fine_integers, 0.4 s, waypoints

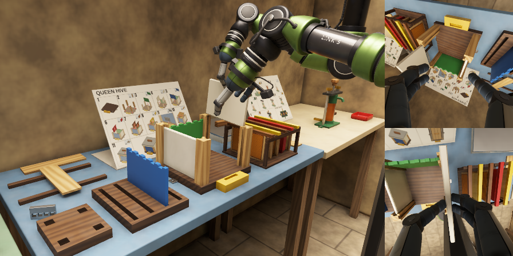R 435 -158 300, 4 -11 -99, -37 -92 9, 5, tips 0 -12 144, 12 10 146, -12 10 146. L 352 78 291, 42 -52 -74, 40 84 -36, 74, tips 0 46 145, 12 -45 147, -12 -45 147. Base. Camera 114 828 455, 40 -87 -29, -90 -43 3
43488,-15818,29990,29801,-5755,861,458,0,-1159,14429,1152,1013,14627,-1151,1007,14624,35152,7786,29077,4021,24894,-6506,7449,0,4615,14535,1151,-4538,14665,-1152,-4548,14686,0,0,0

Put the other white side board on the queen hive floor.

44176,-16085,21201,29920,-5732,-201,0,0,141,13929,1152,-182,14127,-1152,-188,14125,35153,7781,29078,4020,24887,-6510,7498,0,4644,14534,1151,-4580,14660,-1151,-4584,14686,0,2,-1
